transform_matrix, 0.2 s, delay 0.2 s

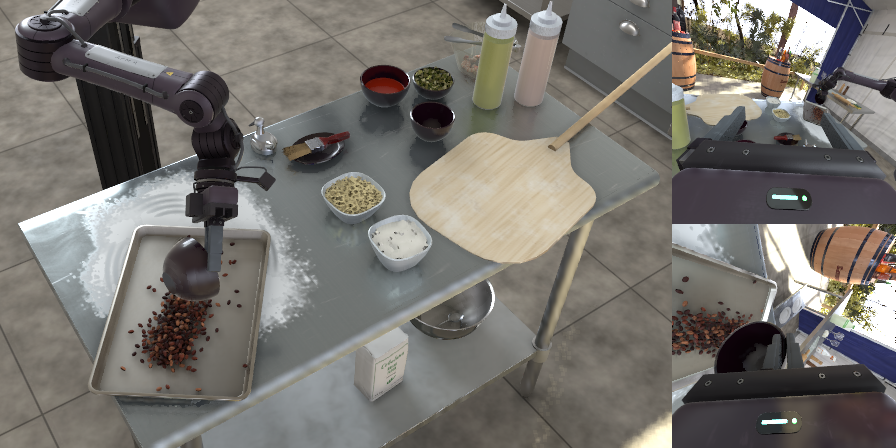R 401 -747 177, 15 -78 -60, 49 -47 73, 7. L 476 100 331, 31 -95 -7, -92 -32 21, 110. Camera 741 -1572 1161, -12 69 -71, 98 19 2
right matrix: 0.858 0.491 0.153 0.401 0.408 -0.469 -0.783 -0.747 -0.312 0.734 -0.603 0.177; gripper: 0.007
left matrix: 0.225 -0.923 0.312 0.476 0.000 -0.320 -0.947 0.100 0.974 0.213 -0.073 0.331; gripper: 0.110

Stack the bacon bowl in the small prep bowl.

right matrix: 0.876 0.398 0.271 0.426 0.477 -0.633 -0.610 -0.714 -0.071 0.664 -0.744 0.174; gripper: 0.000
left matrix: 0.224 -0.923 0.312 0.476 0.000 -0.320 -0.947 0.100 0.975 0.212 -0.071 0.331
